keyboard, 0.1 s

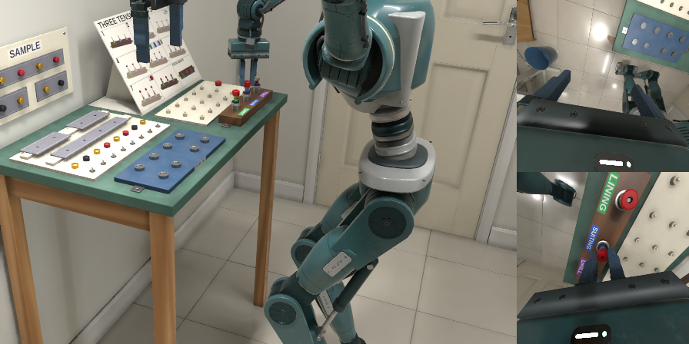R -6 519 1598, 0 100 0, -96 0 -26, 19. L -155 261 970, 0 100 0, 32 0 95, 110. Base. Camera 1466, 2 45 89, 100 -5 0

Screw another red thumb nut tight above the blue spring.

R> e11 x6
